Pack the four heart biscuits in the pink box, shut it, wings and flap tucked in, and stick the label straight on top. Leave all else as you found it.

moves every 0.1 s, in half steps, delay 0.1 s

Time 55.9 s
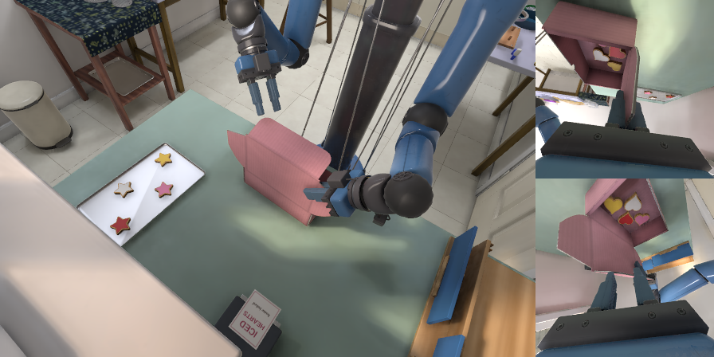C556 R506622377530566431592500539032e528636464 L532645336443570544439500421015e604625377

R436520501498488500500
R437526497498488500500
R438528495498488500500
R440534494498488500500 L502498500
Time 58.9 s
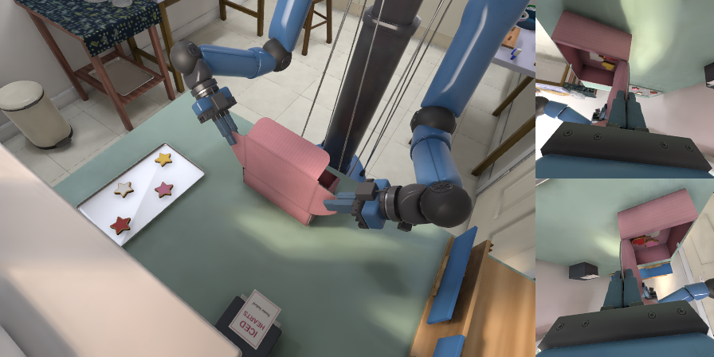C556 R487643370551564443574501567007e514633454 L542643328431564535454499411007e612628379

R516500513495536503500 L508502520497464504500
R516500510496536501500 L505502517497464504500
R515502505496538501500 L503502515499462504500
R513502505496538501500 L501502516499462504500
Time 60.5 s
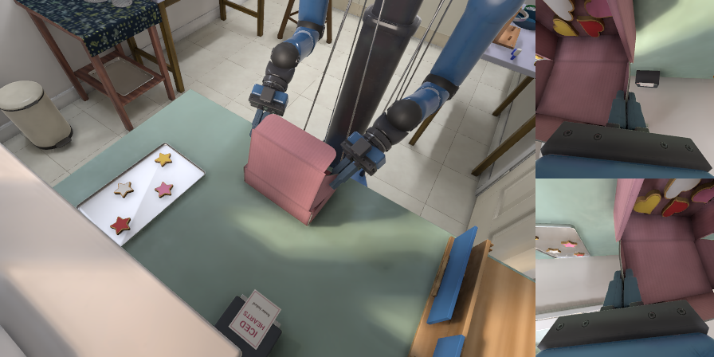C556 R499645376465550421593505463007e543633497 L545645341432549446560495420007e639635428

R513510499488534499500 L496510511498466512500
R513512499485532501500 L496510511495468513500
R512514501483526505500 L498514512491474514500
R511516504480520508500 L501516513486482518500
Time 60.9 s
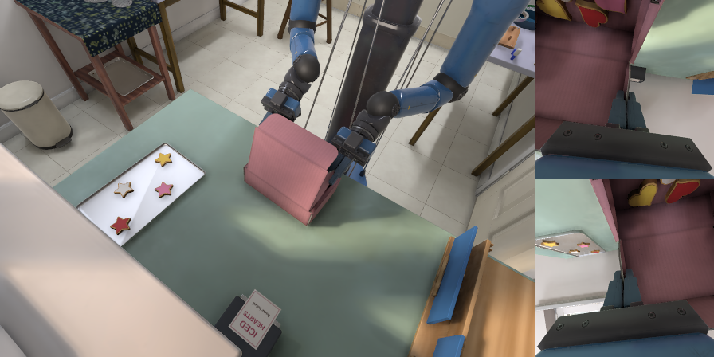C556 R502646377446541427580500440007e535633499 L544646344444541428579500438007e645635427

R510520510477510514500 L508520512480490518500
R511524515476500519500 L511522515476498519500
R511524515475496521500 L511522515474504519500
R509522514477496520500 L509522514476504515500
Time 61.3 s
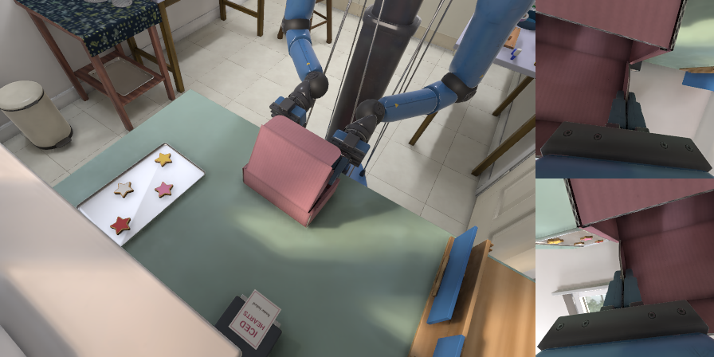C556 R505650379436521426575497434007e530632501 L546650347446521419583503445007e651633427

R508520512480496516517 L508520512479504514500
R506518509485498513500 L507516508483504511500
R505512505490498508500 L505510507488502508500
R504506503495498503500
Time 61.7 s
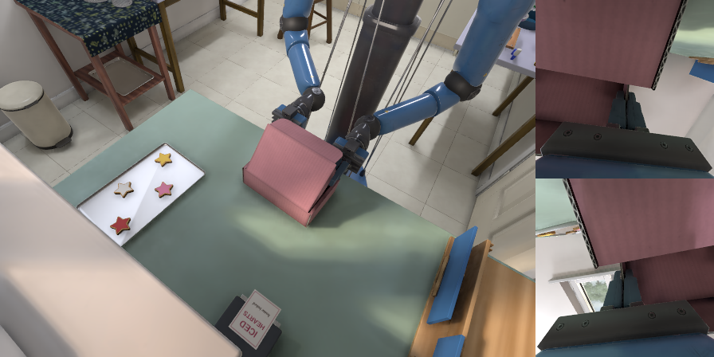C556 R507654381437500423577498437007e529632502 L548654350442500419581502442007e653633427

hold
hold
hold
L500500500
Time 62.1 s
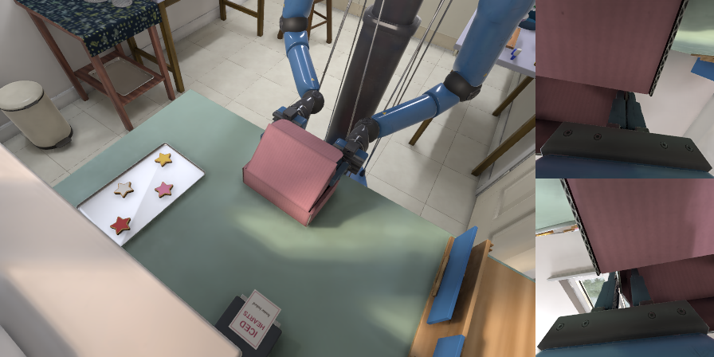C556 R507654381437498422578498437024e529632502 L548654350442498419581502442007e653633427

hold
hold
R508500512507500497500
R517500526514498493500
R520500541522494490500
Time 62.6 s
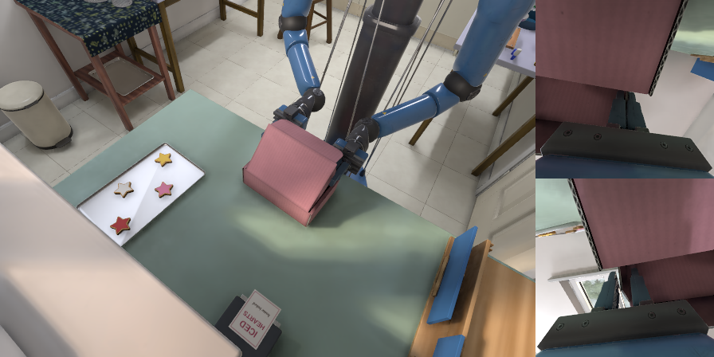C556 R508655383437502422578498437024e528631503 L548654350442498419581502442007e653633427

R518498551528490494500
R504494548529486498500
R488490538531482500500
R482488529528482502500
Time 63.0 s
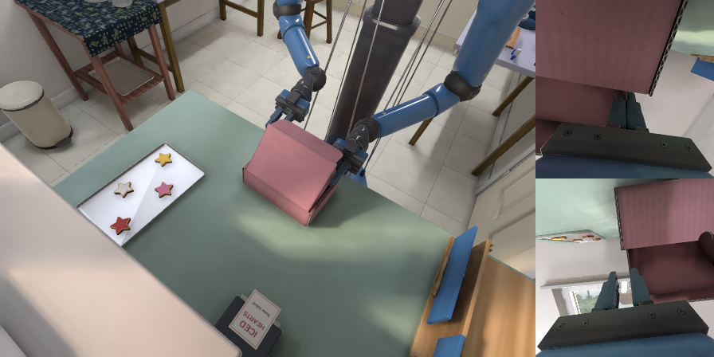C556 R510653394446524419584510447024e525624519 L548654350442498419581502442007e653633427

R483488521524482503500
R485488515520482502538
R488486510516484501500
R489484506512486501500
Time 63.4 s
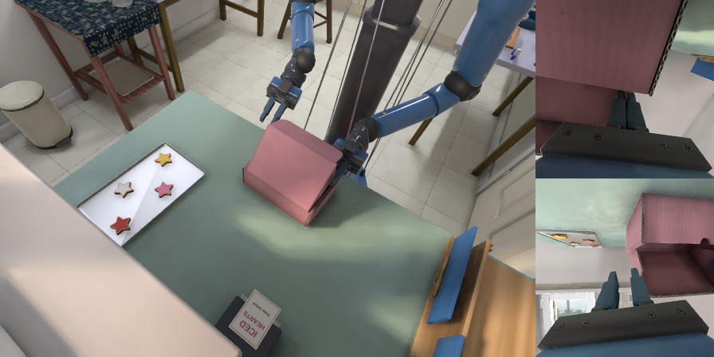C556 R506651398455535418589517459025e537620525 L548654350442498419581502442007e653633427

R489486504513486499500
R489486502513486499500
R492482498512482501500
R495478495512480501500
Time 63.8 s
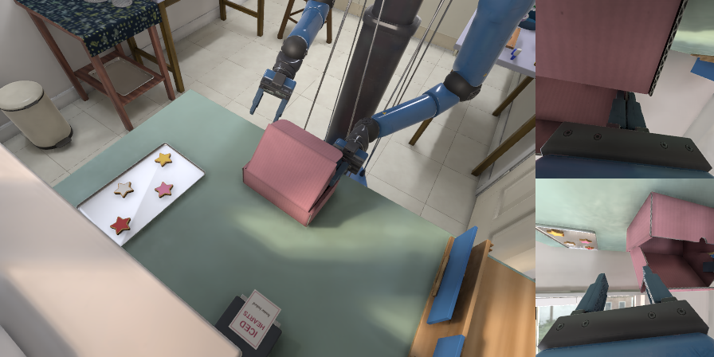C556 R504647399464543417593520470062e553620522 L548654350442498419581502442007e653633427

R498474491511478498500
R499470484511472498500
R505466478513466499500
R512466474513464499500
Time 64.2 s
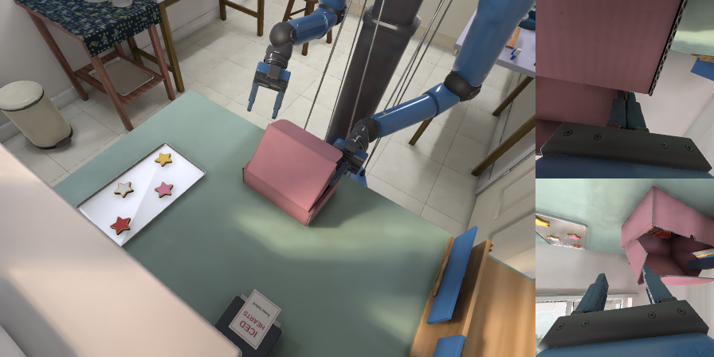C556 R503641396480550416597521489062e562624511 L548654350442498419581502442007e653633427

R516470471511464498500
R523476470509462498500
R529482469509462498500
R533488468511464498500
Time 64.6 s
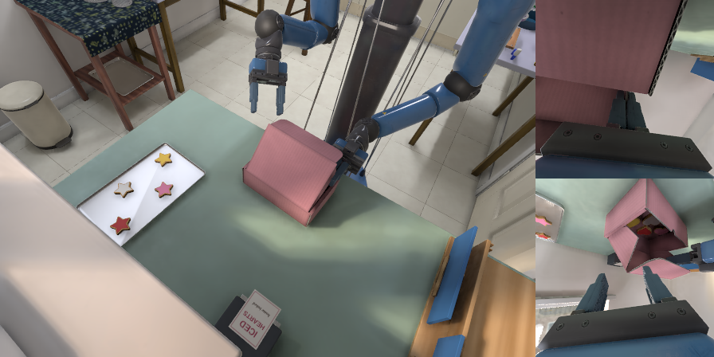C556 R507635390504557418596520519062e555632495 L548654350442498419581502442007e653633427

R540492467511464498500
R544496466508464500500
R545502469508464502500
R547504469508464502500
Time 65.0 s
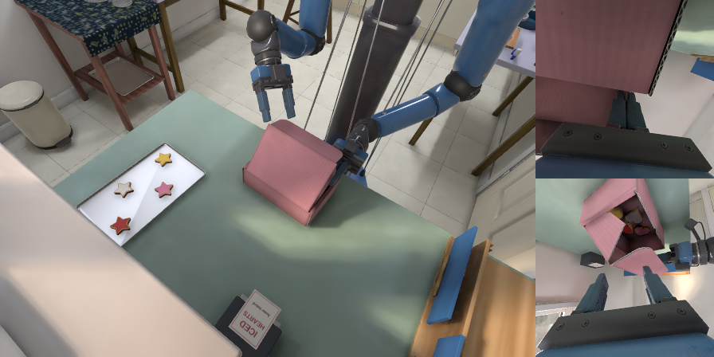C556 R516634382526562426587518545062e543636483 L548654350442498419581502442007e653633427

R549506469510464502500
R549508471510464502500
R549512471508466502500
R545514473505472503500
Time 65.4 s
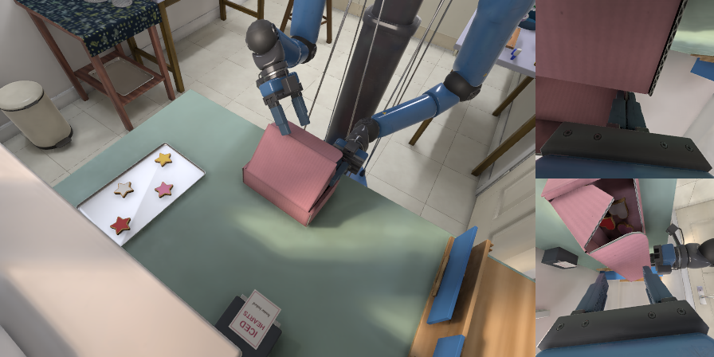C556 R527636375543568440571515569062e535637472 L548654350442498419581502442007e653633427

R536516477504478503500
R521512486504486501500
R512508492 L500500500500502500517
hold
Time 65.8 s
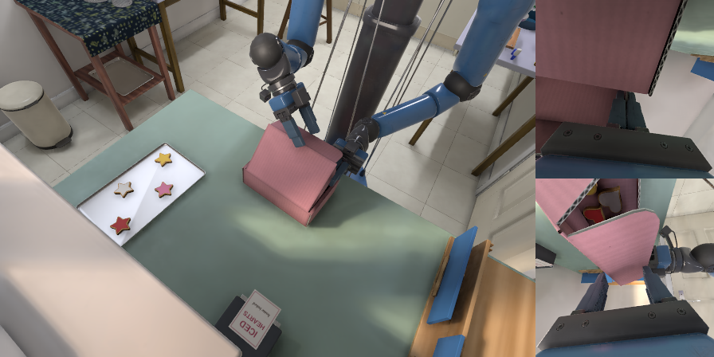C556 R534639371550570449560514579062e532637465 L548654350441498419581502441007e653633427

hold
hold
hold
hold
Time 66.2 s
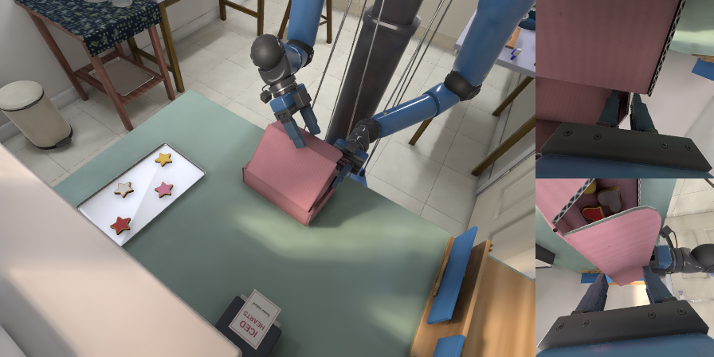C556 R534639371550570449560514578062e532637465 L548655350441498419581502441024e653633427

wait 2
L510500512505500495500
L521502527512502490500
L538500533516504483500
L548498533517506477500
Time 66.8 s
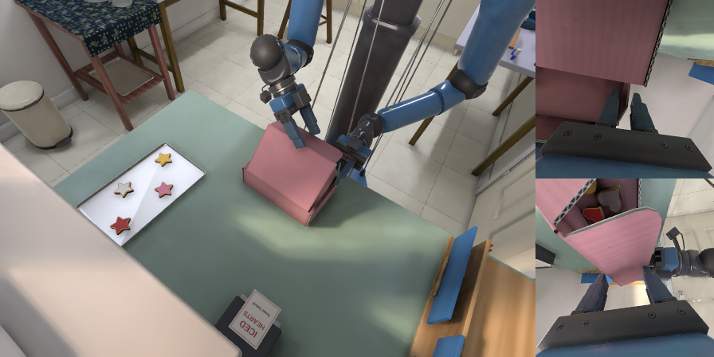C556 R534639371550570449561514578062e532637465 L551655354440507420580501440024e657631428

L539494527516510475500
L527490516512512474500
L519492508511514476500
L512494502510514480500
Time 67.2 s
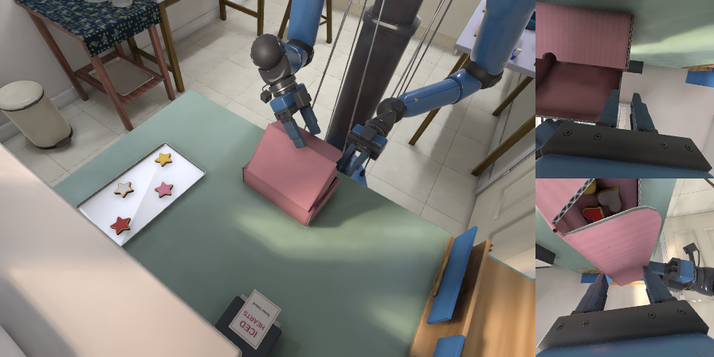C556 R534639371550570449561514578062e532637465 L559653359438527427575493434024e667626434

L511494498508514483500
L511496496507514485500
L509496494506514489500
L506496489506514493500
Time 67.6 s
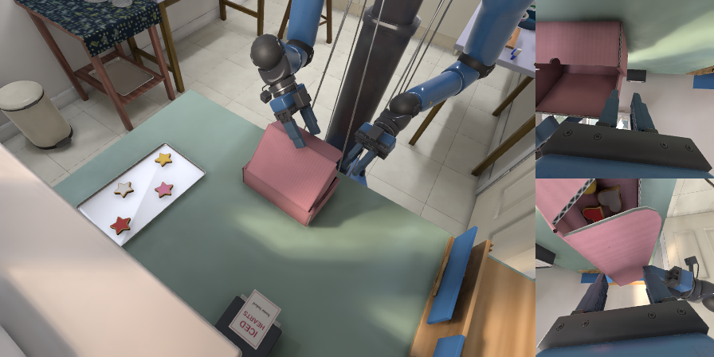C556 R534639371550570449561514578062e532637465 L562652358435539435567489426024e665625443

L505498487506514493500
L505496485506516493500
L502496472508522493500
L494494458508530493540
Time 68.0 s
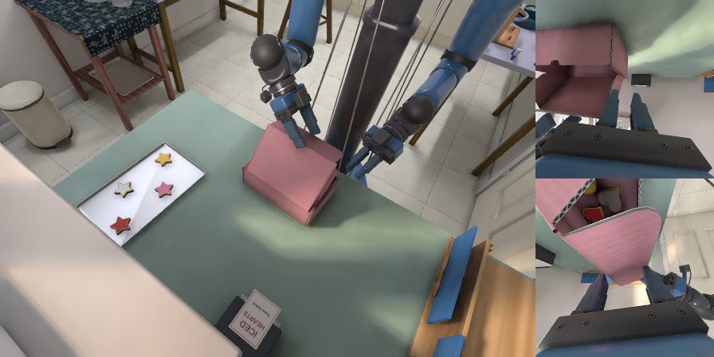C556 R534639371550570449561514578062e532637465 L563652354430546445557489419024e655626450

L484490448507536495540
L474488439507538497540
L462490437507538497540
L452492439507536497528
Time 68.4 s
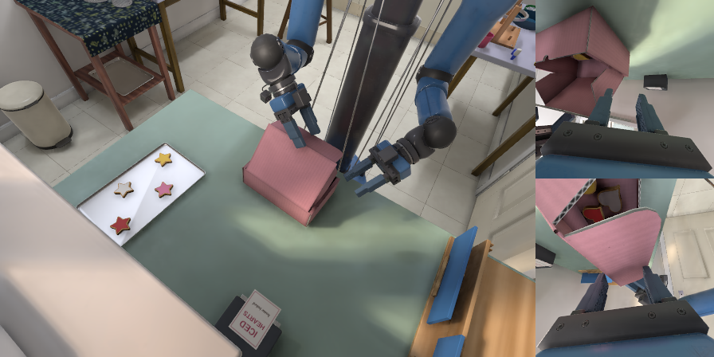C556 R534639371550570449561514578062e532637465 L557649340419550471530493405057e632636431

L440494445505536497500
L431500451505538497500
L425506460505538497500
L421512467503536496500
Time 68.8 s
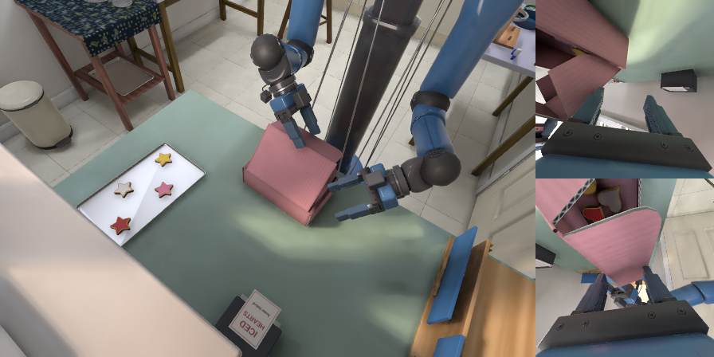C556 R534639371550570449561514578062e532637465 L545649330415552494505496400070e625637409

L418520481503536496500
L418526491503536496500
L420534504501536496500
L421542516501536496500
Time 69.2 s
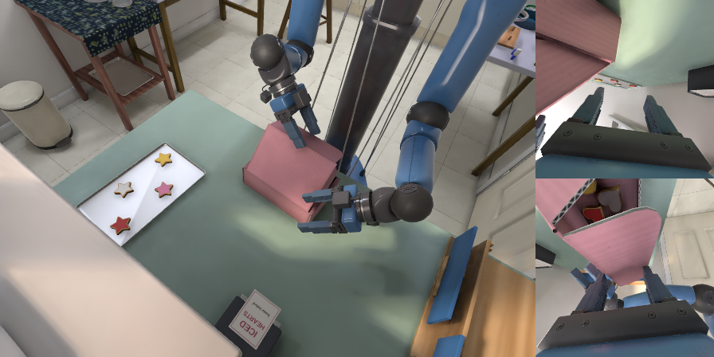C556 R534639371550570449561514578062e532637465 L527654326418554519477498403070e613631388

L425552527501536496500
L430558532501536496500
L437558536499532496500
L447554538499528496500
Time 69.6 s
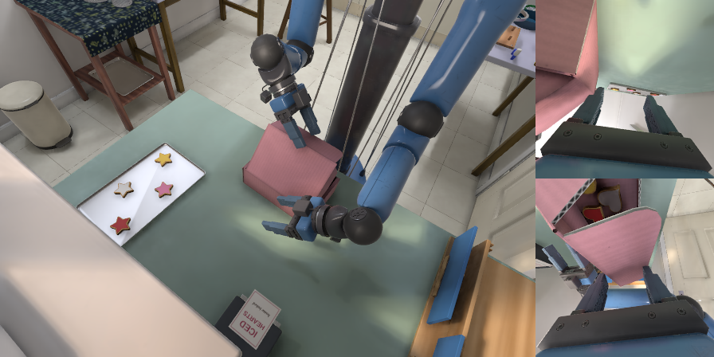C556 R534639371550570449561514578062e532637465 L510666332428556541450499413070e599622374

R500502500 L462544537499522496500
R498506498 L481528531498512498500
R495514495 L497518524
R493522492 L503510515
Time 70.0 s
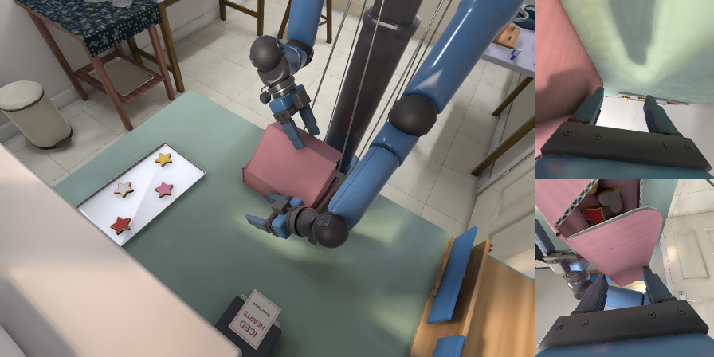C556 R534640370550570449560514578062e532637465 L503674340435557550439500421070e588613368

R490530488 L502506509
R489534485
R489534485
R490534490
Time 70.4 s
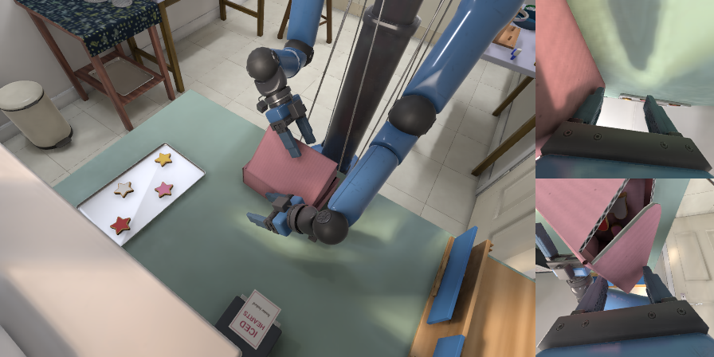C556 R532646368550570449560514579062e532637465 L503675341435557550439500421070e589614370

R493532492
R497528495
R498522498
hold
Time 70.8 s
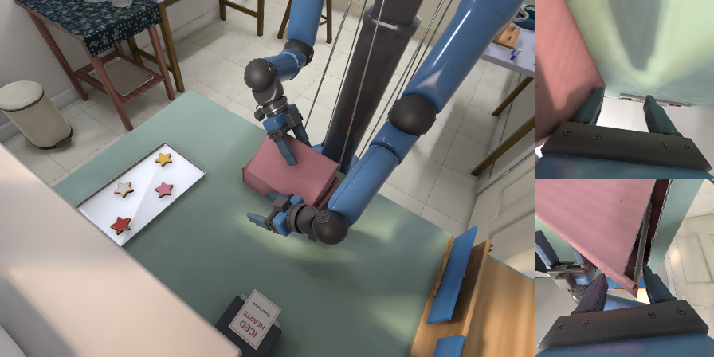C556 R530652366550570449560514578062e532637465 L503675341435558550439500421070e589614370

hold
hold
hold
R504510503
R505516505
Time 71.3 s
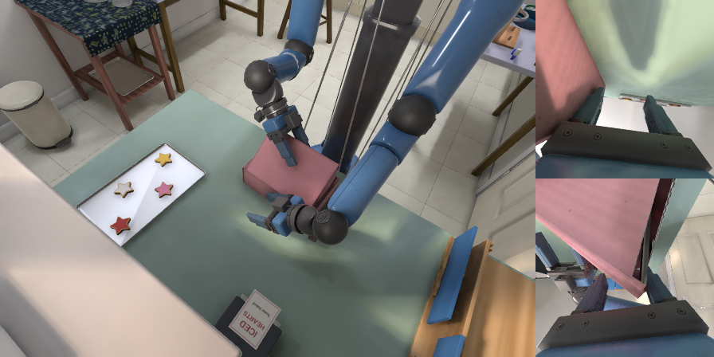C556 R530652366550570449560514578062e532637465 L503675341435558550439500421070e589615370

R508524510
R513530515504500499532
R514528519505500497500
R516524522507500495500
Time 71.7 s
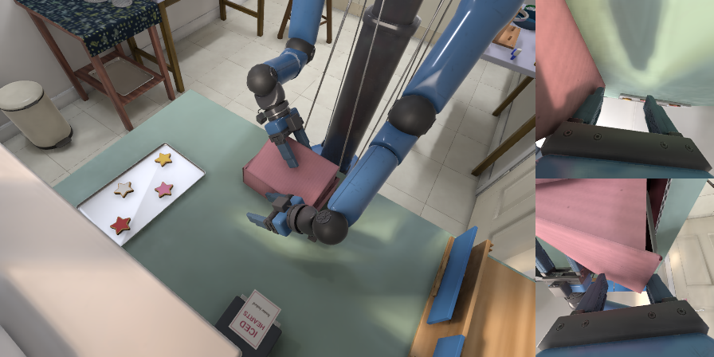C556 R532657368550570449561514578063e533637469 L503675341435557550439500421070e589614370

R518522522
R516520520
R515520517
R512522513
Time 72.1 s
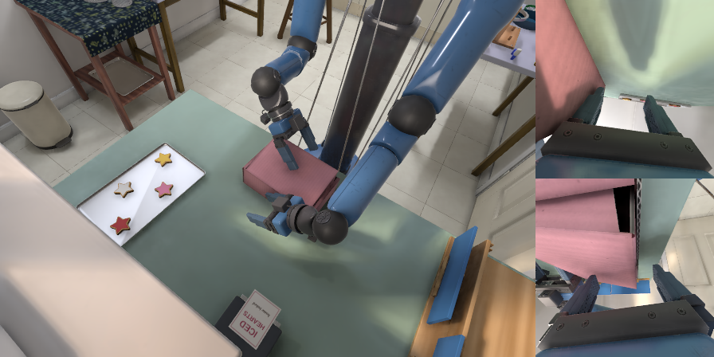C556 R535660372551570450561512578094e535637473 L503675341435557550439500421070e589615370

R508524510
R505522507
R503522505
R502514500
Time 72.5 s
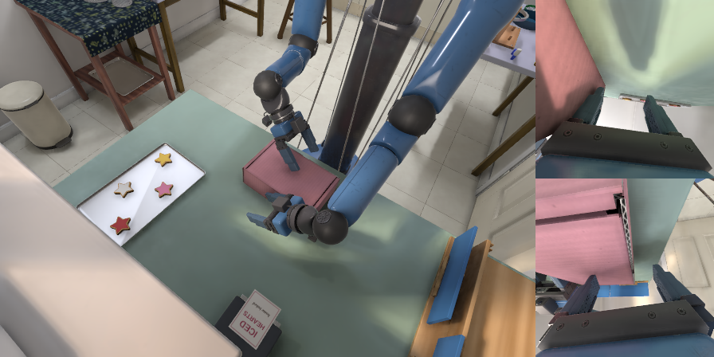C556 R536665374551570450561512579094e537637476 L503675341435557550439500421070e589615370

hold
hold
R501496504 L500490490
R498482508 L503480478498500500500
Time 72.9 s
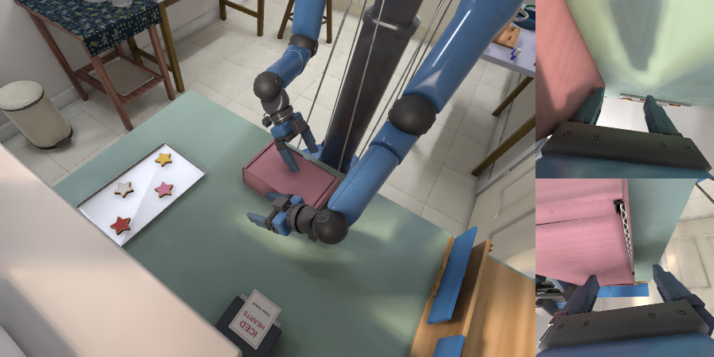C556 R536665374551570450561512578094e537637476 L503675341435557550439500421070e589614370

R494460511 L506470462489496502500
R493446515 L508466451481494502500
R491444514 L511472447473492503500
R484450509500504498500 L511480447469490504474
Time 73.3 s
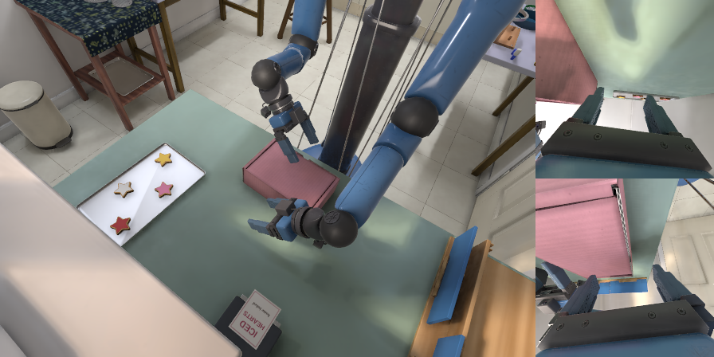C556 R535656377551570451561511579094e537637476 L504668332433561541442491419070e591615369

R468466497501510494500 L513488450466488505500
R454480484502516492460 L511488445464488505500
R444494474500522492460 L511490445466488505500
R437502468500526490460 L511492445466490505500
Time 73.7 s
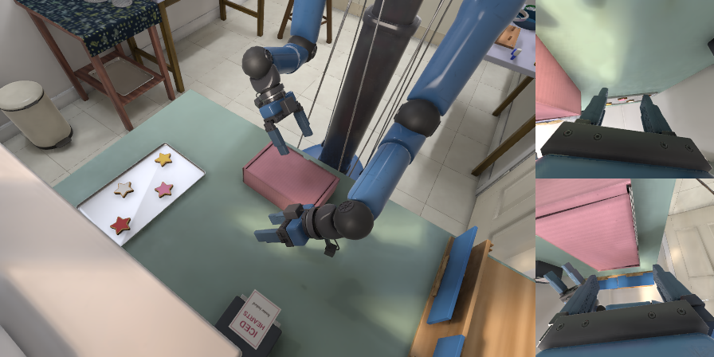C556 R525649374549568445570507571094e534637471 L507665318428567516450465421044e597621374

R435502468500528490500 L514492444466490505500
R437502470500528490460 L514490444467488503500
R450502475502522492460 L514490442467488503500
R465502482501514496460 L514490444466488505500
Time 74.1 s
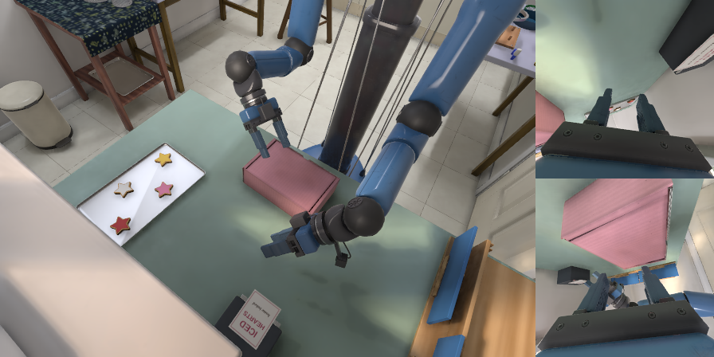C556 R513650369543565437582501557054e532637468 L510663307425566495457446427044e599622376

R481500492500508498460 L514488444464488505500
R496500499500504500463 L516488442464488505500
L516488444466488505500
L515488446467490503500
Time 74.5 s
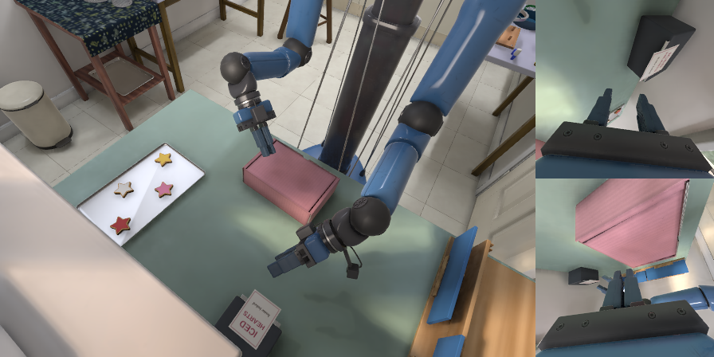C556 R509650367540565435585500553001e531637466 L513661294424559472465427441044e601624378

R500500500 L513490448469490504500
L511490455474490505500
L508494471483494503500
L505496485489496502500
